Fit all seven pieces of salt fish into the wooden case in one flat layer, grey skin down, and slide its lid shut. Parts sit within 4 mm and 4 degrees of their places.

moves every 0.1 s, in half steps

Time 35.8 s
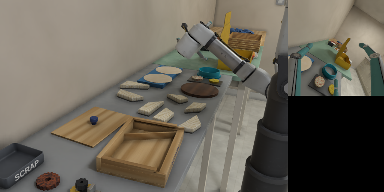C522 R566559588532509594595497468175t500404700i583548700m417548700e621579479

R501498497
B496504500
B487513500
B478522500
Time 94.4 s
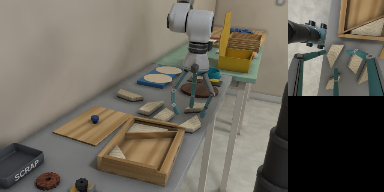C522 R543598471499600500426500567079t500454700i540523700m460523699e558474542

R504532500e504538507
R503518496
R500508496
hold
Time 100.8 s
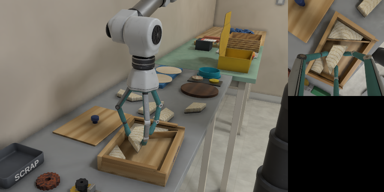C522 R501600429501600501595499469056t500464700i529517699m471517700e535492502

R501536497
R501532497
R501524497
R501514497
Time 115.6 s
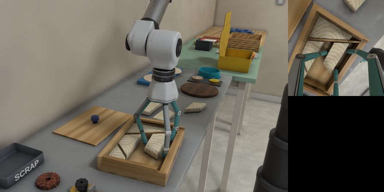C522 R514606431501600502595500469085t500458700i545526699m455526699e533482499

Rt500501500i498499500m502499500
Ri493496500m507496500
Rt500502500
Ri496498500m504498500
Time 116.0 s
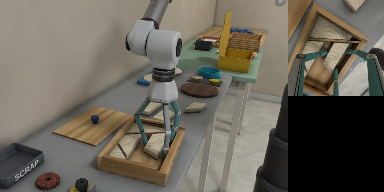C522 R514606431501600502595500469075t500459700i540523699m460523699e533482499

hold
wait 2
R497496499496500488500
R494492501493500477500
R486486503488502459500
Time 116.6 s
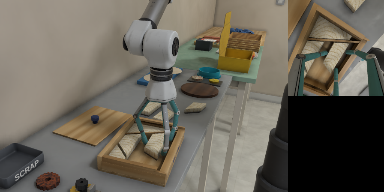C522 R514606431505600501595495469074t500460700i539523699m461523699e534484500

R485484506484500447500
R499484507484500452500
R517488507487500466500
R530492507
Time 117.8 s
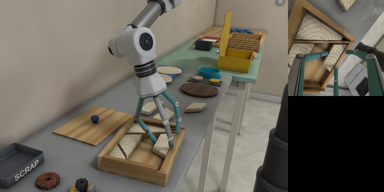C522 R520603433533594492589466471073t500461700i539523699m461523699e537494507

Rt500498502
R497500490t500497501
R488500477t500499499
R479498455t500500499
R472498429t500501499
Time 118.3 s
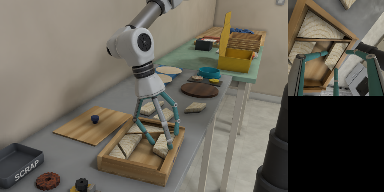C522 R518603431533594492589466471074t500459700i539523699m461523699e536495504

R480498422
R501498432500500500500
R515498459
R520498485
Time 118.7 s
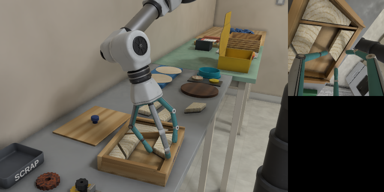C522 R517603420534594492589466471074t500460700i539523699m461523699e533496495

R513498503
R509498509
R504498507
hold
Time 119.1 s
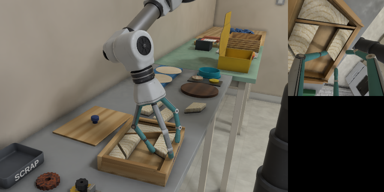C522 R519603421533594492589466471074t500460700i539523699m461523699e534496497

R503500501
hold
hold
R502498499
R502496499t500494500i501500500m499500500
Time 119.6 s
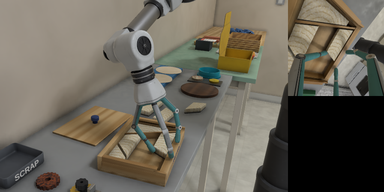C522 R519603421533594492589466471074t500460700i539523699m461523699e534496497

R498482496t500492500i501501500m499501500
R496466500498498501500
R498454530496488506500t500498500
R504454572496474513500t500501500i501500500
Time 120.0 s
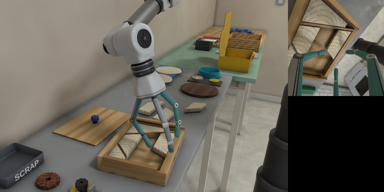C522 R518598423532594492591467474080t500452700i540523699m460523699e534493499

R508464615494462519500e533438604
R512476642492452524500
R515486656493446526500
R515492661495444525500
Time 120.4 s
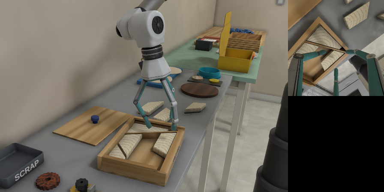C522 R519595446520598495598480500080t500453700i540523699m460523699e540484517

R516492663497444524500
R514492664499444525500
R515492661501444524500
R513496653503444523500
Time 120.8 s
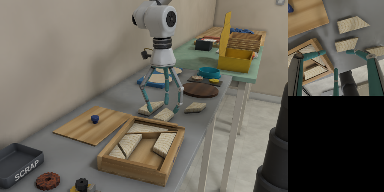C522 R520594473507600498595494531080t500453700i540523699m460523699e554478537

R511514622503454519500e581490578
R509534588504468512500e552504548
R506544546504482507500
R502540521
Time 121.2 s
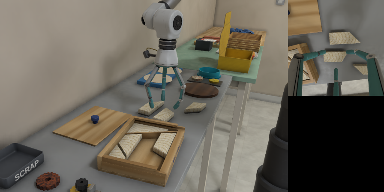C522 R521599488500600500588500548080t500453700i540523699m460523699e564477547

R500528504
R502518499
R501508497500500500500
R501502497
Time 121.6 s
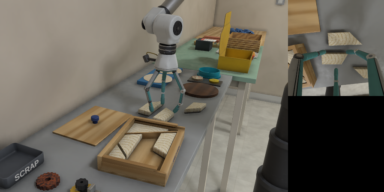C522 R521603489500600500588500548080t500453700i540523699m460523699e564479547

hold
hold
R501510497
R501524497
R501530497
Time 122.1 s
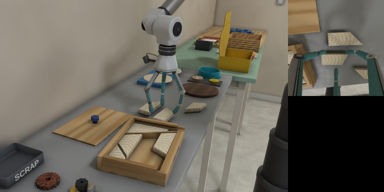C522 R521604489500600500588500548080t500453700i540523699m460523699e564480547

R501528497
R501520497
R501512497e508524507
Re508518507
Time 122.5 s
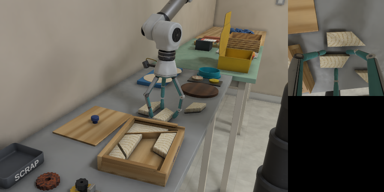C522 R521608489500600500588500548080t500453700i540523699m460523699e563484547

hold
hold
hold
Rt500513500i489494500m507496500
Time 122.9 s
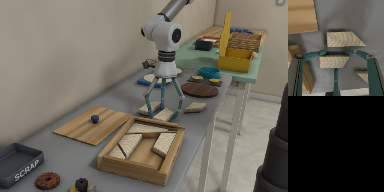C522 R521609489500600500588500548079t500454700i540523699m460523699e564485547

Rt500518500i485491500
hold
Rt500507500i492496500m504497501
Rt500507500i492497500m506495501
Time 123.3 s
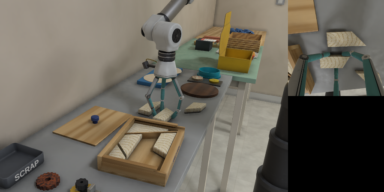C522 R521609489500600500588500548055t500469700i527515700m464521700e564485547

Rt500509499i491497500m509492500
Rt500509498i490497499m511490499
R501500497t500508497i491499498m514488497
Rt500507497i493500498m516487496
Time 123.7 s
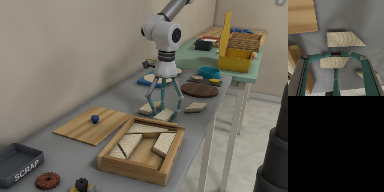C522 R521609489500600500588500548050t500473699i523513700m464520701e564485547

Rt500505498i495502497
hold
hold
hold
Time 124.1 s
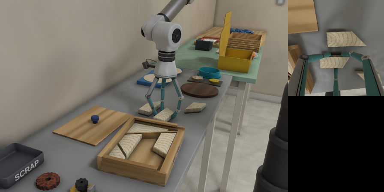C522 R521609489500600500588500548050t500472699i524513698m465520700e564485547

R501478497
R499456494
R495424478500498500500
R490406454500496500500
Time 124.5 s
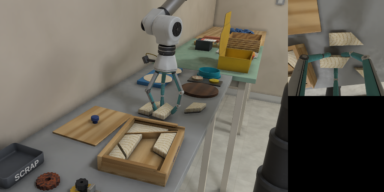C522 R520601487500600500587500549050t500472699i523513698m465520700e564482548

R481422411500492500500e459462460
R469452370500488500500e426482426
R463480341499486498500e404502397
R457492329499484498500
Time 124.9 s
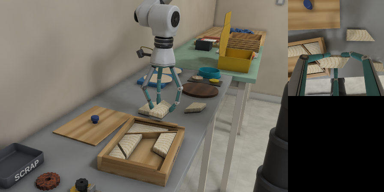C522 R515594467501600500584500554050t500472699i523513698m465520700e554478537

R458496326499484498500
R459498323497484499500
R459498325498486501500
R460498327498486501500
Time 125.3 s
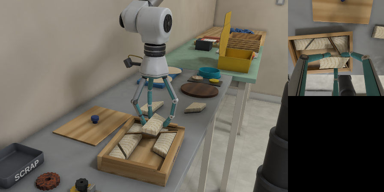C522 R508594440502600499579499561050t500472699i523513698m465520700e540482516

R463498341498486501500
R469500361498488501500
R477504395498490501500
R487508430
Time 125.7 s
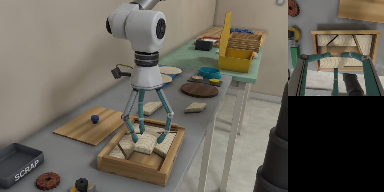C522 R503594418502600499575499566050t500472699i523513698m465520700e533487496

R494510463
R498508483
hold
hold
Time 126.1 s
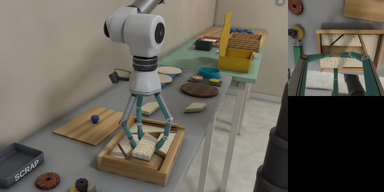C522 R502596415502600499574500567050t500472699i523513698m465520700e532488492

hold
R502498499
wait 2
R502514499498496496500
R502530499498494492500
R502542499
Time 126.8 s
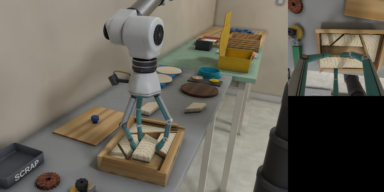C522 R502598415503600498573499568050t500472699i523513698m465520700e532491492

R500542500
R502538499
R502532499
R502524499
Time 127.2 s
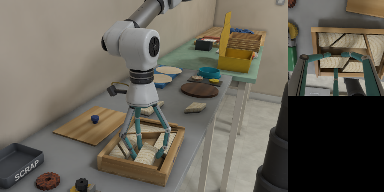C522 R503605415505600498572498569050t500472699i523513698m465520700e533496491

R501514497
R501506497
R501502497
hold
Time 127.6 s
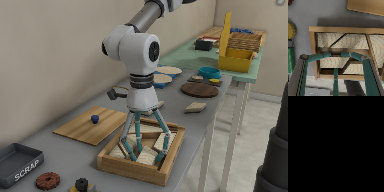C522 R502607415505600498572498569050t500472699i523513698m465520700e533497490

hold
Rt500494500i506503500m495503500
Rt500490500i509505500m492505500
Rt500487500i512507500m489506500
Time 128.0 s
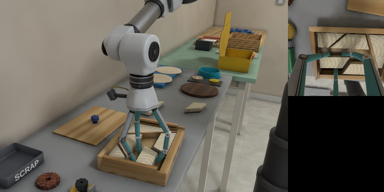C522 R502607415505600498572498569060t500467699i528516698m461522700e533497490

Rt500495500i504502500m494504500
Rt500503501i497499501m501500500
Rt500506501i494497501m504498499
Ri495498501
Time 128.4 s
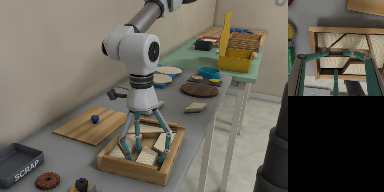C522 R502607415505600498572498569066t500465699i530517699m457524700e533497490

Rt500502500
Rm501500500
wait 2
R499498498497500490500
R496496500493500479500
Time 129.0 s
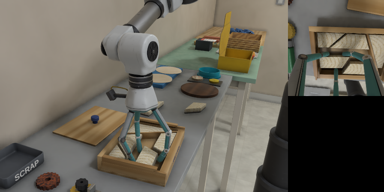C522 R502607415507600497572497569062t500467699i528516699m460523699e533497490

R490496503488500463500
R488494504485500454500i498499500
R501496497485500458500i499499500
R516496492489500470500
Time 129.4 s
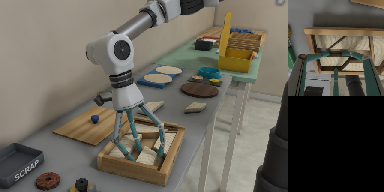C522 R503606415530595490570485570061t500467699i527515699m460523699e534506488

R528496488
R529496487
R522498491
R515498494
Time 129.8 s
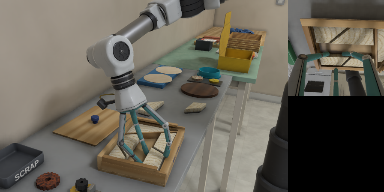C522 R507605413534593488569483570061t500467699i527515699m460523699e535508488

hold
R505498497
hold
hold
hold
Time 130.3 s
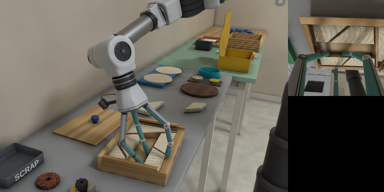C522 R507605413534593488570483570061t500467699i527515699m460523699e535508488

R497480499
R494462501
R492448502
R496448500
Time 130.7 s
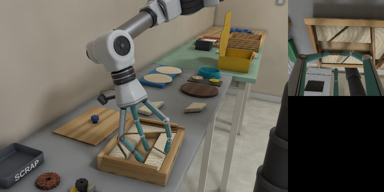C522 R507601414534593488570483570061t500467699i527515699m460523699e534505489

R499460498
R501474497
hold
R502494499
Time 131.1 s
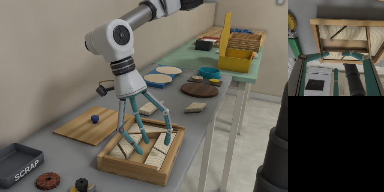C522 R506596414534593488570483570061t500467699i527515699m460523699e534502490

hold
hold
hold
R508490512t500492500i509506500m504497500
R517484529502502504500t500486500i514509500m499500500
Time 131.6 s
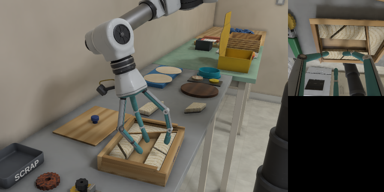C522 R507595415534593488570483570066t500462700i532518699m461522700e534502490

R534482566504506507500t500482500i517510500m494504500
R550488598507508510500
R565492626508510512500
R573496642509512513500i502501500
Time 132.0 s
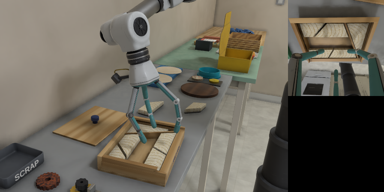C522 R514594431528596491574485566092t500447699i545526699m455527700e537497507

R578496651509512513500e563450645
R579496653509514513500
R581496652509512513500
R580496650509514513500
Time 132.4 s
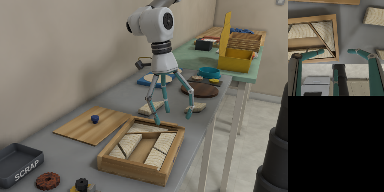C522 R526594456519598493579489560093t500447699i546526699m455527700e549489530

R580496650507512514500
R580496650507514514500
R579498648507514514500e634464611
R580498650509514513500
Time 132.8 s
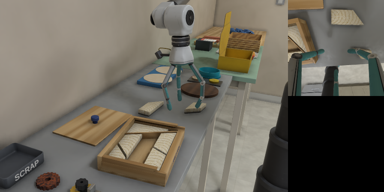C522 R538594481510599496585494553093t500447699i546526699m455527700e568483551

R579498648507512514500
R577500645507512514500
R565516622506510512500
R548532590505508509500
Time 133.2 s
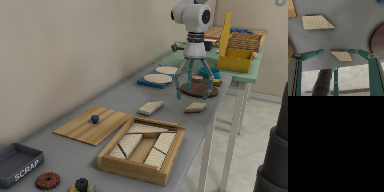C522 R549595504501600498588500547093t500447699i546526699m455527700e594480565

R529542552505506504500e569534521
R513540525e533538508
R505530506e513528503
R502516499
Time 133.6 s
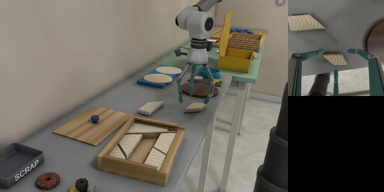C522 R551601510500600500589500545093t500447699i546526699m455527700e602484567

hold
hold
hold
hold
R500512496500498500500
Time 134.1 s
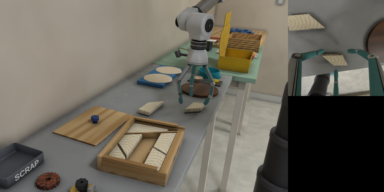C522 R551602510500600500589500545093t500447699i546526699m455527700e602485567

R499524494501496502500
R499532494
R500528496
R501520497
